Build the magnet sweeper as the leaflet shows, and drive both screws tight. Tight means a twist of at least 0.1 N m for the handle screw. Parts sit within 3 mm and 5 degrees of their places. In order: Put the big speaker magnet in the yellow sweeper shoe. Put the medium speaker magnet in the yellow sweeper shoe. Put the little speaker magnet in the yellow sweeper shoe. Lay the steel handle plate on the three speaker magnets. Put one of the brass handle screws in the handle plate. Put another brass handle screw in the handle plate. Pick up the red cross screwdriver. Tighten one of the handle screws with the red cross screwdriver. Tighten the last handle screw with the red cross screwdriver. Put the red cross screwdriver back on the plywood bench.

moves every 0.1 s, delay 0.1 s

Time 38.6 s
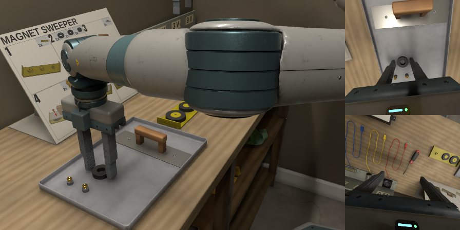C529 R508560553500600500468500405128e590510570 L459619395500600500587500451052e517534334

hold
L501499500500500500460
L501499500500500500460
L501499500500500500460
L501499500500500500490
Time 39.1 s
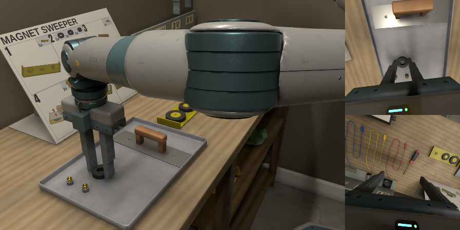C529 R508560553500600500468500405128e590510570 L459619395500600500587500451038e517534334

L501495500500500500490
L501489500500500500490e499494504
L503476503e500488504
L507460508e501481505
L515454520e500477510
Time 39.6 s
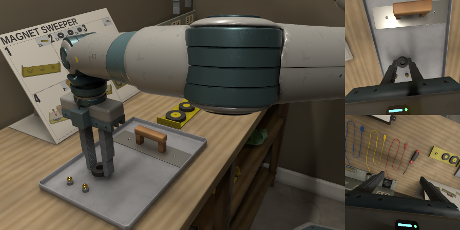C529 R508560552500600500468500405128e590510570 L459616395500600500587500451038e517532334

L524457536499500500500e497477518
L533469551e494480526
L540482563e490485534
L545491569e489488539
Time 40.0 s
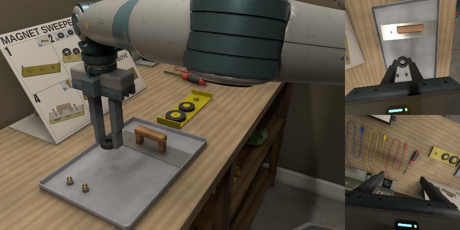C529 R508560552500600500468500405128e590510570 L467602407500600500587500451038e517523340

L547496572e488490545
L548498573e488492550
L548499573e489493554
L548499573e491492557
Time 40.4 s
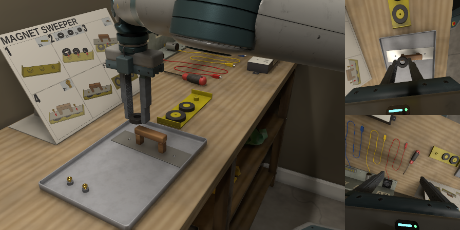C529 R508560553500600500468500405128e590510570 L479601428500600499587500451038e514520351

L547499573e493493560
L547499573e495495564
L547499573e498496567
L547499572e501498568
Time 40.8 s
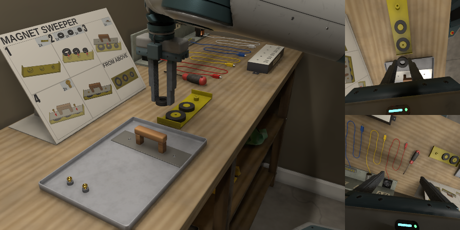C529 R508560553500600500468500405128e590510570 L494601452500600499587500451038e511517370

L546499570e504500569
L543503565e507501566
L539509558
L531515547
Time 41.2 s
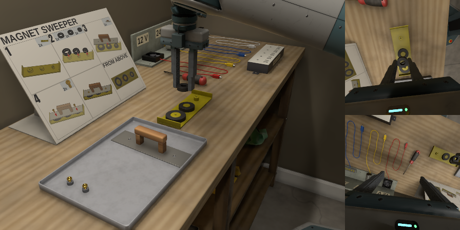C529 R508560553500600500468500405128e590510570 L509602475500600499587499451038e512516392

L523520534
L515521522
L509521512
L506518506
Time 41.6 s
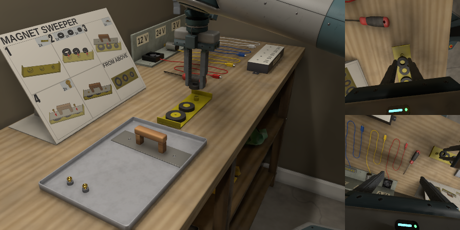C529 R508560553500600500468500405128e590510570 L517608488500600499587499451038e514520406

L503514502
L501509500
L501505499
L501502499
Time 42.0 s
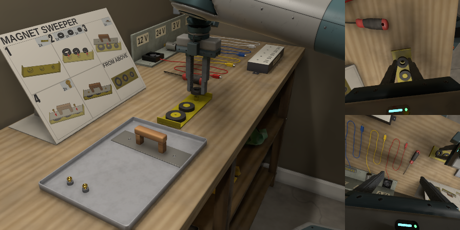C529 R508560553500600500468500405128e590510570 L518613490500600500587500451038e514523408

hold
hold
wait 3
L500499497
hold
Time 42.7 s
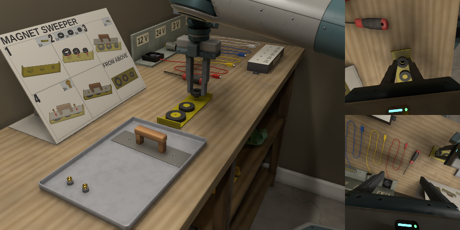C529 R508560553500600500468500405128e590510570 L519614490500600500587500451038e514524408

hold
hold
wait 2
L501501499
L500502498
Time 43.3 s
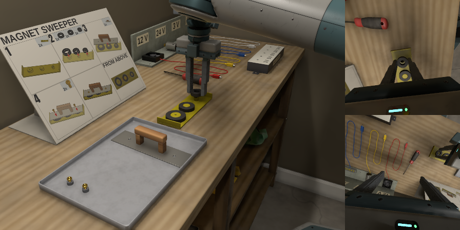C529 R508560553500600500468500405128e590510570 L518614490500600500587500451038e514524408

L500504498
L500505498
L501505499
L501506499e500504503
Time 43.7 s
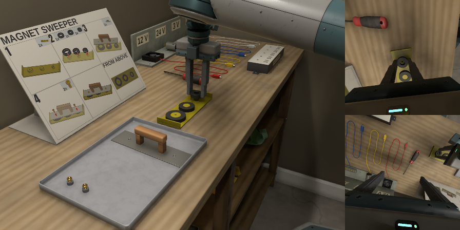C529 R508560553500600500468500405128e590510570 L518615489500600500587499451038e514524408

L501506499e500504503
L500506499e500504503
L500506499
L500506499
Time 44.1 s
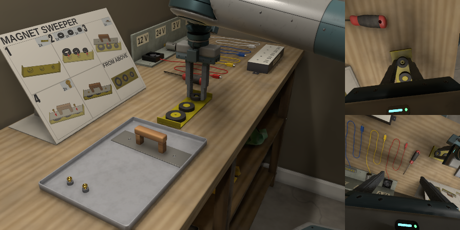C529 R508560553500600500468500405128e590510570 L518618490500600499587500451038e514525408

L501504499
hold
hold
L501501499500500500512
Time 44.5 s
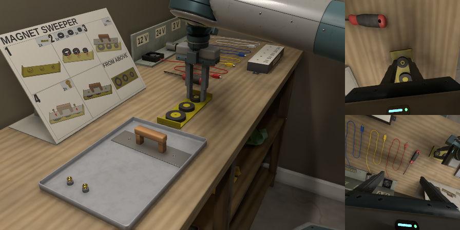C529 R508560553500600500468500405128e590510570 L518619490500600500587500451038e513526408

hold
hold
hold
L501496498
L501490498
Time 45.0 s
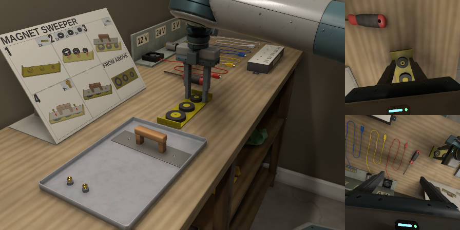C529 R508560553500600500468500405128e590510570 L518619490500600500587500451050e513526408

L500477496500495500500
L498462493500487500500
L493454484500479500500e503471482
L487456470500473500500e501470470
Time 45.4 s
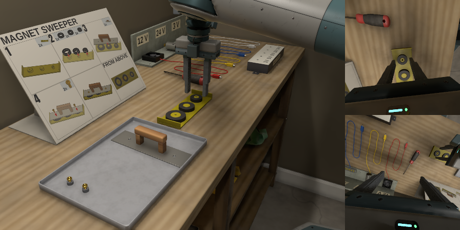C529 R508560553500600500468500405128e590510570 L518612489500600500591500458050e514523407

L480466455500468500500e499473458
L474479441500463500500
L470489433500460500488
L468495428500459500500e498492436
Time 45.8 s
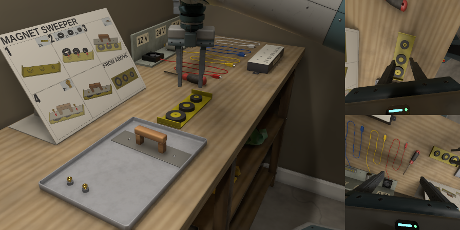C529 R508560553500600500468500405128e590510570 L511601474500600500600500494050e514513394

L467498427500459500500e500495437
L468499427499459500500e503496438
L468499427499459500500e505498440
L468499427499459500500e508499442
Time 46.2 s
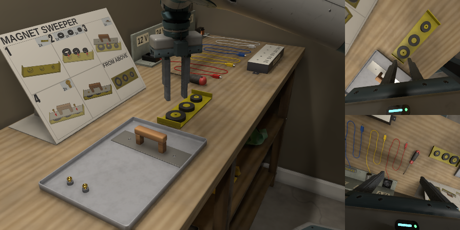C529 R508560553500600500468500405128e590510570 L500601451500600500592500540038e514510372

L468500428500459500500e510501443
L469501430500460500500e511503448
L474503441500468500500
L482504459499480500500
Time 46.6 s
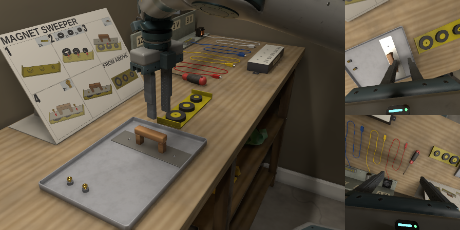C529 R508560553500600500468500405128e590510570 L489601428500600500565500576038e517510352

L490505476499490500500
hold
hold
hold
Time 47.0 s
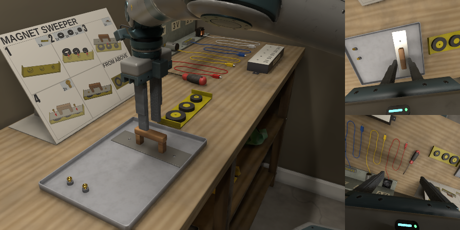C529 R508560553500600500468500405128e590510570 L485603420500600500554500584038e519512345

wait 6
L501503501
L501508501
L501514501
L501519501
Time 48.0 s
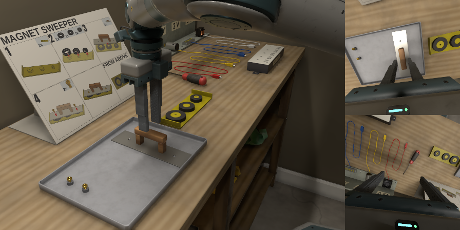C529 R508560553500600500468500405128e590510570 L485604420500600500554500584038e518512345

L501521501501500500500
L501520500
L501515500
L501509500
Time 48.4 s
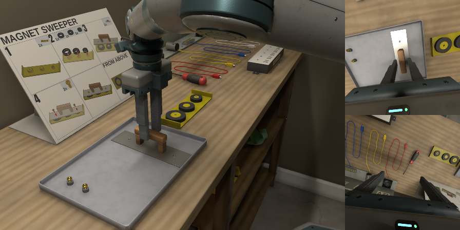C529 R508560553500600500468500405128e590510570 L485610420500600500554500584038e517516346

Le498501504
hold
hold
hold
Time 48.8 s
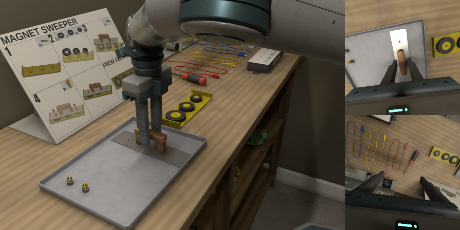C529 R508560553500600500468500405128e590510570 L485613420500600500554500584038e516517346

hold
L501499499500500500462
hold
hold
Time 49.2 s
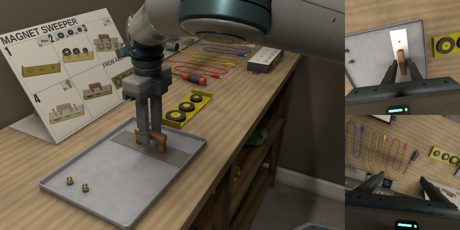C529 R508560553500600500468500405128e590510570 L485613420500600500554500584023e516516346

L501499500
L501496500
L501490500
L502482503500503501500
L505473509500507501500
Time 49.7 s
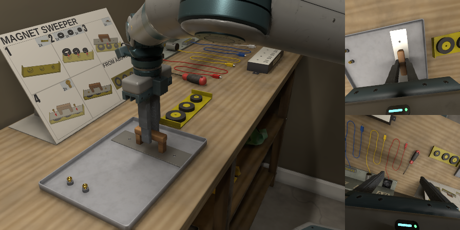C529 R508560553500600500468500405128e590510570 L485613420501600500554499584022e517516346

L511471521500517501500
L518474536500529500500e496489529
L523481550500539500500e492493540
L526489558500545500500e490498548
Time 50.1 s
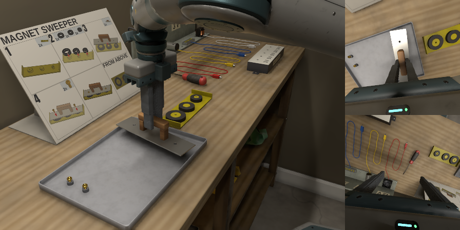C529 R508560552500600500468500405128e590510570 L488605426500600500567500574022e517513349

L529494561500548500500e489502552
L530497562500549500500e490505554
L530497561500548500500e492506555
L529498560501547500500e493510555
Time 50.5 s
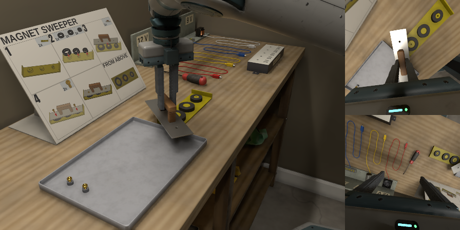C529 R508560553500600500468500405128e590510570 L496602445500600500595500530022e514512365

L528500558501545500500e496509553
L526501554501543500500
L523504546501537500500
L518506537501530501500
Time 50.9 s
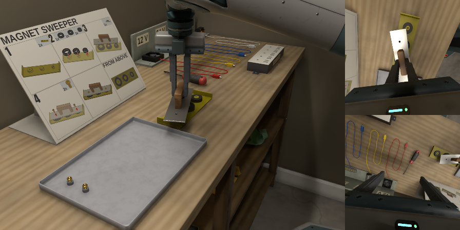C529 R508560553500600500468500405128e590510570 L505603465500600500598500479022e512514382

L513508525501521501500
L508508515
L505506507500505500500
L503505503
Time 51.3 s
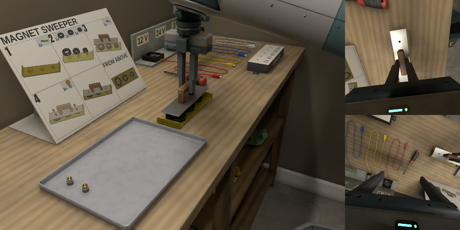C529 R508560553500600500468500405128e590510570 L510605475500600500588501453022e512517392

hold
hold
L501499499
hold
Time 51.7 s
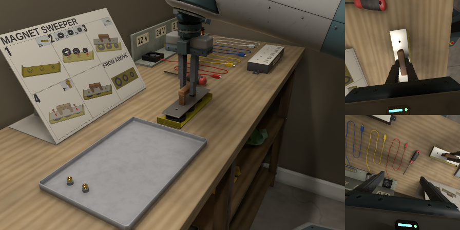C529 R508560553500600500468500405128e590510570 L511607476500600500587500451022e512519393

hold
hold
hold
L500498498
L500498497
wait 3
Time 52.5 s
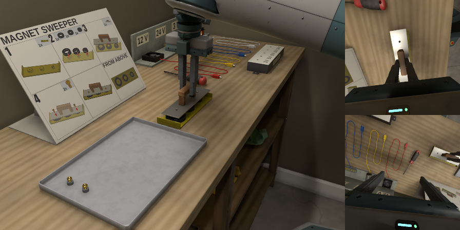C529 R508560553500600500468500405128e590510570 L510607476500600500587500451022e512519393

L501498499
hold
L501499499501500500500
L500500497502500499500
L500501496
L500502496502500499500
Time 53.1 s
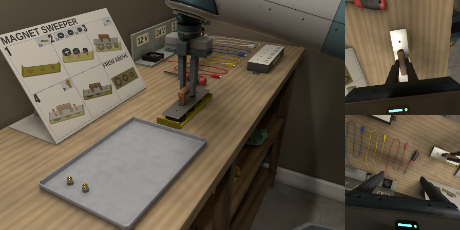C529 R508560553500600500468500405128e590510570 L510608475500600501587500451022e512519392

L500503497
L499502497
L499500496
L499499496
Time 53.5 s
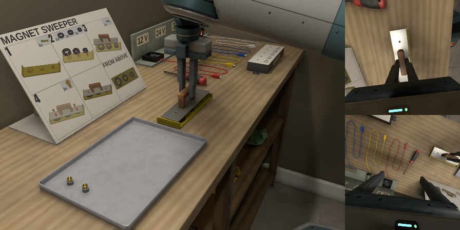C529 R508560553500600500468500405128e590510570 L510609475501600502587500451022e511521390

hold
hold
L501500498499500501500
L501501499498500501500
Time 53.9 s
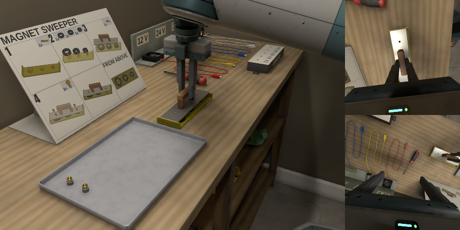C529 R508560553500600500468500405128e590510570 L510609474501600502587500451022e511521390

L501501500
hold
hold
hold
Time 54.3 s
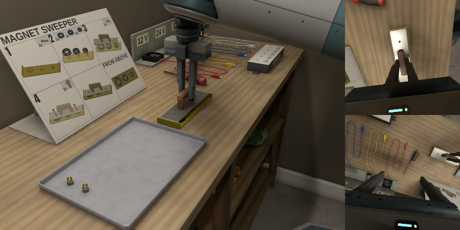C529 R508560553500600500468500405128e590510570 L510610474500600500587500452022e511521391

L501500499501500500511
hold
L501499499e500500501
L501493499e501496500
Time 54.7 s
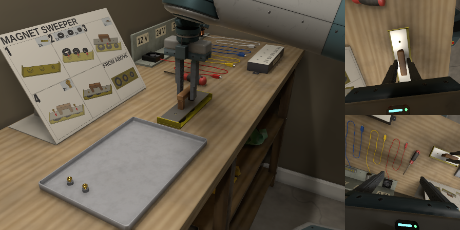C529 R508560553500600500468500405128e590510570 L510610474500600500588500452033e511521391

L501485498e502492499
L499476495e503488496
L495470489
L483473470
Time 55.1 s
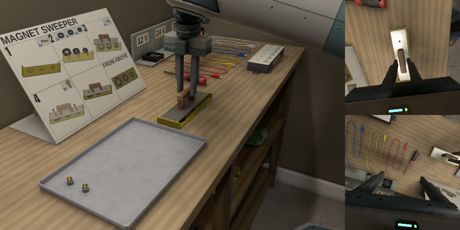C529 R508560553500600500468500405128e590510570 L509605474500600501587500452033e512518391

L472481450
L462490435e499500441
L459496428500500500492
L458498426
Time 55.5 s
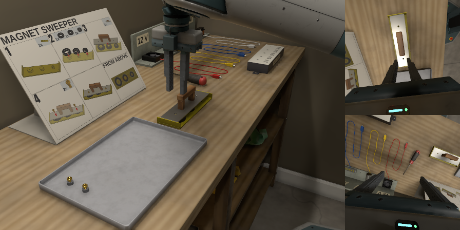C529 R508560553500600500468500405128e590510570 L500599458500600501588500452030e512515377

L458499426e505510440
L457499426e507510444
L457499425e509510447
L457499425e510511451
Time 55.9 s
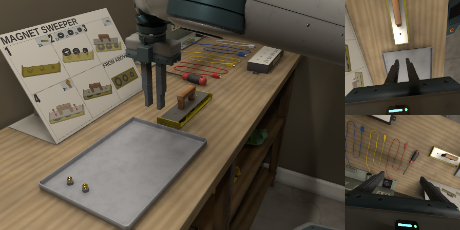C529 R508560553500600500468500405128e590510570 L486599435500600501587500451025e513518357

L457499425e511512455
L458500425e511512460
L458500426e511512465
L458501426e510514469
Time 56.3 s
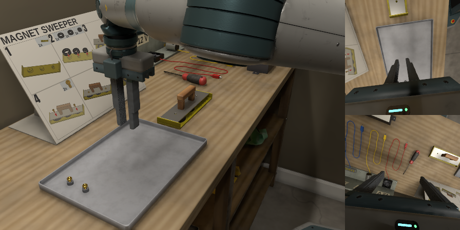C529 R508560553500600500468500405128e590510570 L471599410501600501587500451025e517521340

L459504428e508512476
L463512436
L470520447
L480525464
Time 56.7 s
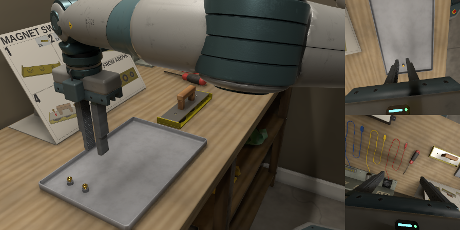C529 R508560552500600500468500405128e590510570 L458602388501600501587500451025e521525330

L489525479
L495520490
L499512496
hold
